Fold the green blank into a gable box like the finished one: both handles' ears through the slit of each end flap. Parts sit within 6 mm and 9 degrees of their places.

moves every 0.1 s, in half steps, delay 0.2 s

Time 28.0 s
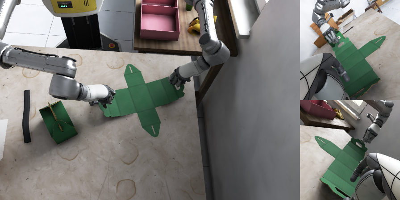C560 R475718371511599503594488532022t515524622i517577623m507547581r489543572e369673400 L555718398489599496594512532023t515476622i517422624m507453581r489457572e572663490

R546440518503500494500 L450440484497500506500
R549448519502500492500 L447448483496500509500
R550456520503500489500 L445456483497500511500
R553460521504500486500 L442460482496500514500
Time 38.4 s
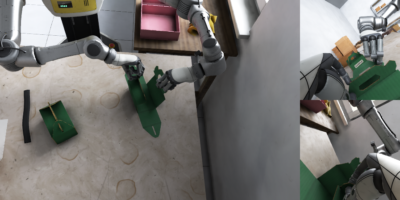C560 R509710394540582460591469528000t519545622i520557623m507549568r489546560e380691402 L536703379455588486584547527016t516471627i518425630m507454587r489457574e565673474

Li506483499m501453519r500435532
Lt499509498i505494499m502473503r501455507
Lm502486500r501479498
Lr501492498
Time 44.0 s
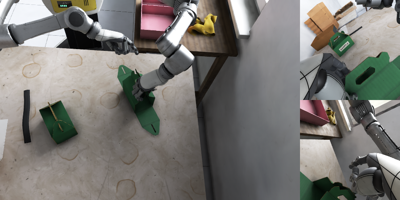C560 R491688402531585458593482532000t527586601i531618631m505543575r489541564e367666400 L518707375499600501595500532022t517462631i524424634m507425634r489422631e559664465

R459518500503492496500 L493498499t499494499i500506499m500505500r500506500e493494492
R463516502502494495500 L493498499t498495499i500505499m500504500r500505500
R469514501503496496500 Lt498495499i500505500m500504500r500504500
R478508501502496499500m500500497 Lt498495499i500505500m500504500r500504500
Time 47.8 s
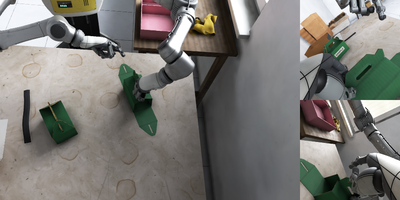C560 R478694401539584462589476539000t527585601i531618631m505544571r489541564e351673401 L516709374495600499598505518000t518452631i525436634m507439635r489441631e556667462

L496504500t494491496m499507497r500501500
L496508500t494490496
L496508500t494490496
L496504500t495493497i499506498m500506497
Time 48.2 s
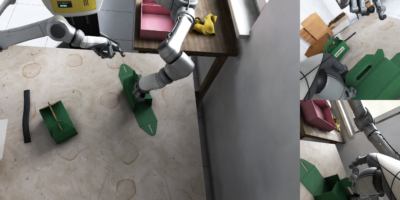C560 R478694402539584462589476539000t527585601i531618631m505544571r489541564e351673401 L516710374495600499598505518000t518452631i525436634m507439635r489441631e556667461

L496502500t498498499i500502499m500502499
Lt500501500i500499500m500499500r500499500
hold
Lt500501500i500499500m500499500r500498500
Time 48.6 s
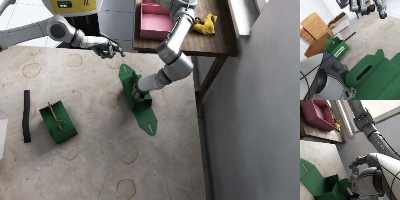C560 R478694401539584462589476539000t527585601i531618631m505544571r489541564e351673401 L515710374495600499598505518000t518453632i525435634m507438635r489441631e556667461

Lt500501500i500499500m500499500r500498500
Lm500499500
Lt500501500
Lt498509503i500499501m500501500r500502500
Li500502501m500504500r500505500
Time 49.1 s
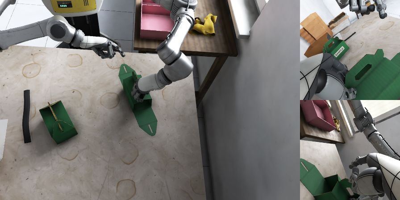C560 R478694401539584462589476539000t527585601i531618631m505544571r489541564e351673401 L515711374495600499598505518002t518453631i525433635m507437635r489439631e556667461

Li500503500r500505500
Li500505500m500505500
Li500505500m500505500
Li500505500m500505500
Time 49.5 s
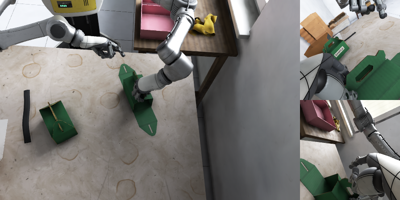C560 R478694401539584462589476539000t527585601i531618631m505544571r489541564e351673401 L515710374495600499598505518007t517461634i525435635m507440635r489444631e556667461

Li500505500
Li500505500
Lt500496499i500501499r500502500
Lt501488496i499505497m499503498r500504500
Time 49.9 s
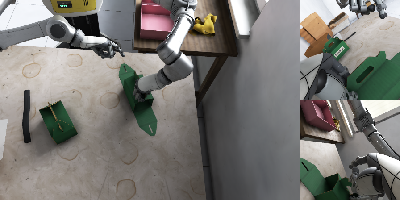C560 R478694401539584462589476539000t527585601i531618631m505544571r489541564e351673401 L515710374495600499598505518003t516462634i525441636m507444636r489444631e556667461

Lt502480493i498509496m499505497
Lt502480493i498510496m499506497
Lt501482493i498510496m500506497
Lt501482493i498511495m500507497
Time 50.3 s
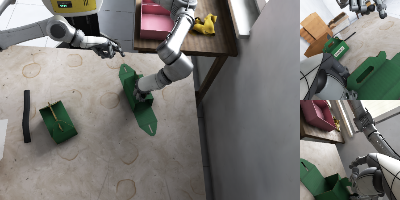C560 R478694401539584462589476539000t527585601i531618631m505544571r489541564e351673401 L515710374495600499598505518000t517458633i525442635m506445635r489448631e556667461

Lt501482493
Lt501482494
Lt501482493
Lt501482493
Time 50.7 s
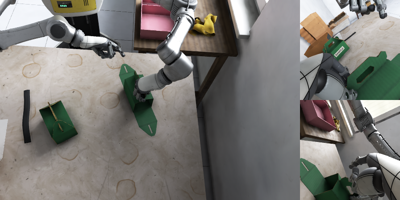C560 R478694401539584462589476539000t527585601i531618631m505544571r489541564e351673401 L515710374495600499598505518000t517458633i526443635m506445635r489448631e556667461

Lt501482493
R497498502502500499500 Lt501482493
R489500504509498500500 Lt501482493
R478506505516496500500 Lt501482493
R467512507523496501500 Lt501482493
R463518507530494501500 Lt501482493
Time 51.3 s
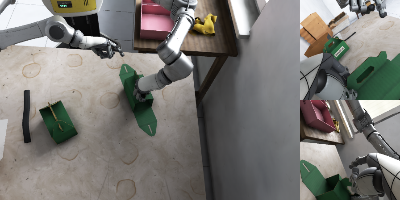C560 R477695402539586466589475539000t527585601i531618631m505544571r489541564e350673401 L515710374495600499598505518000t517458634i526442635m506445635r489448631e556667461

R460526511533494502500e463498507 L498492501t501482493
R460536511533494502500 L498480501t501482493
R462552514533494502500 L497462502t501483493
R469570517529494502500 L497444502t500483493i497510496
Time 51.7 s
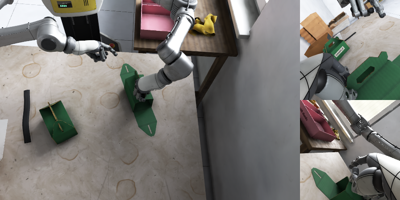C560 R469700405539591487587467536000t527585601i531618631m505544571r489541564e342673403 L515710374495600499598505518000t517458634i526443635m506445635r489448631e556667461

R479584521519496501500 L498426501t500483493
R492588523 L498418501t500483493e484460488
R500578521501500502500 L499428503t500483494e485464490
R503560514 L499446503t500483494e486474487
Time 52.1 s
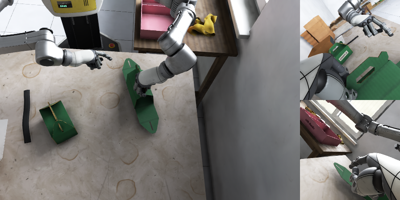C560 R464716409539592504586462533000t527585601i531618631m505544571r489541564e337682405 L515697374495600499598505518000t517458633i525443635m506445636r489448631e555663460

R502534508 L498470501t500483494
R499512503500500500500 Lt500483493
Lt500483493
Lt500483493m499508496
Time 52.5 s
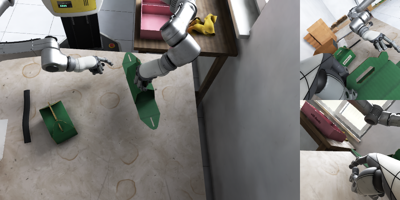C560 R465727411538592505587462533000t527585601i531618631m505544571r489541564e337690406 L515688374495600499598505518000t517458634i525443635m506445636r489448631e553656459

Lt500483494
Lt499483494
Lt499483494
L499498503t499483493
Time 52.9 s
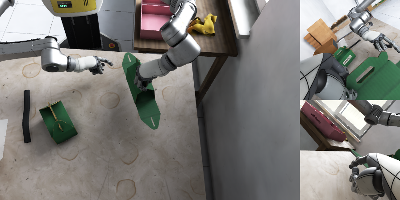C560 R465727411538592505587462533000t527585601i531618631m505544571r489541564e337690406 L515688374495600499598505518000t517458634i525443635m505445635r489448631e553656459

Lt499483493
Lt499483493
Lt499483493
Lt499483494
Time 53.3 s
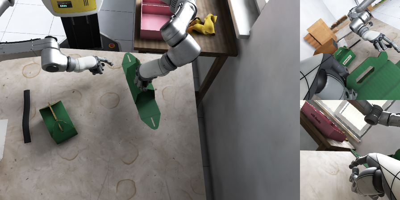C560 R465727411538592505587462533000t527585601i531618631m505544571r489541564e337690406 L515688374495600499598505518000t517458634i525443635m505445635r489448631e553656460

R517498511500502500500 L499498503t498483494
R554498527500506500500 L502498503499500503500t498483494
R576498538500506500500 L505500504t498483493
R572498535 L505500504498500505500t498483493
R549498526 L502512503t498483493
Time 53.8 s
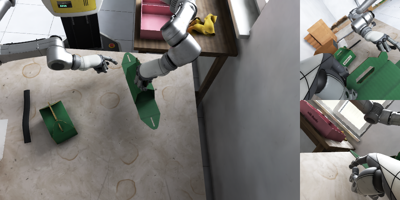C560 R474727415538592504588463530000t527585601i531618631m505544571r489541564e346693404 L516688374493600499598507518000t517458634i524443635m505445635r489448631e554657460

R521498513 L499534503t498483493
L497556502t498483493
R499494498 L497568502t497483493m500508495
R503488489 L497568502t497483493e505532504
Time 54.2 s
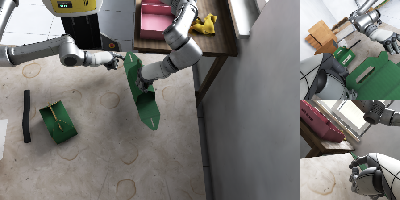C560 R481727418538592503588463530000t527585601i531618631m505544571r489541564e352695403 L516695374492600499598508518000t517458634i524443635m505445636r489448631e555661461

R508484473 L498564501t497483493e502528499
R510478465 L497554504t497483493e501524497
R512468459 L497538502t497483493i498509496
R512462459 L498524501t497483494
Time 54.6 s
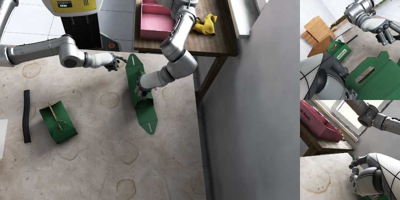C560 R482724413538592504588462530000t527585601i531618631m505544571r489541564e354691402 L516709374492600499598509518000t517458633i524444634m505445635r489448631e557667462

R512466459 L498520501t496484494m500509495
R511474457 L501518502t496485494
R511478457 Lt496485494i499511495m500510495
R510484465e519484497 Lt495486494
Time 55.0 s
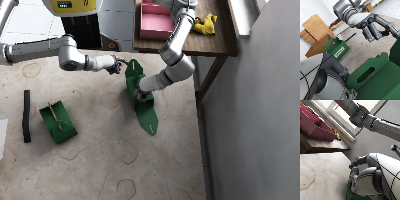C560 R485717404538592504588462530000t527585601i531618631m505544571r489541564e357686401 L516713374492600499598508518000t517457633i524442635m505444635r489448631e557669462

R508488473 L498504501t495486495
R503492485 Lt495486495
Lt495485495
R499498498 Lt495486495
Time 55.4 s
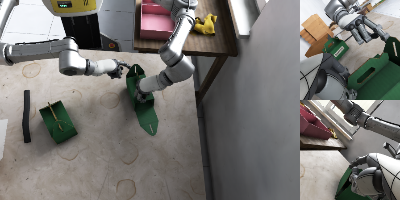C560 R487715398538592504588462530000t527585601i531618631m505544571r489541564e360683400 L516713374492600499598508518000t517457633i525442635m506444636r489448631e557669462

Lt495486495
Lt495486494
Lt495486494
L501504502500500500500t494486494
L502504503501500497500t494486495
L504502503502500495500t494485495i497511496
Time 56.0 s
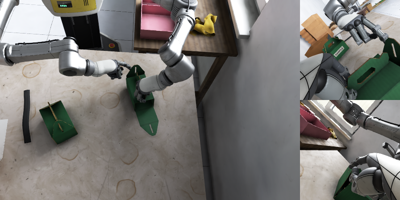C560 R487715398538592503588462530000t527585601i531618631m505544571r489541564e360683400 L516713374492600499598508518000t517457633i525442635m506445635r489448631e557669462

Lt494485495
L501502502501500497500t494485495
Lt494485494
Lt494485494
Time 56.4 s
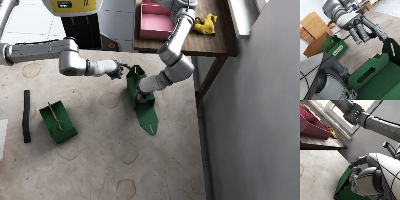C560 R487715398538592503588462530000t527585601i531618631m505544571r489541564e360683400 L517713375495600500598505518000t517457633i524442635m506445635r489448631e557668462

Lt493485494
L498502501t493485494
R502498499 Lt493485494
R504496495500502500500 Lt493485494
R506496494 Lt493485494
R505496493500502500500 Lt493485494
